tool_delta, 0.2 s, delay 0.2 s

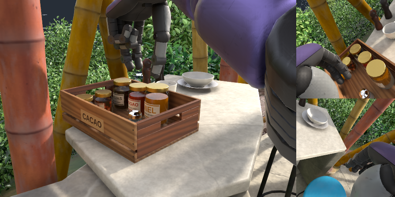R 717 156 941, 0 100 0, -27 0 96, 168, tips 26 -18 216, 37 182 218, 7 183 219, -22 184 213, -49 181 180. L -9 155 740, 0 100 0, 58 0 -81, 77, tips 26 -30 217, 42 -134 219, 11 -134 219, -17 -70 116, -37 -69 104. Camera 392, 0 32 95, 100 -1 0

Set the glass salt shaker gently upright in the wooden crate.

done
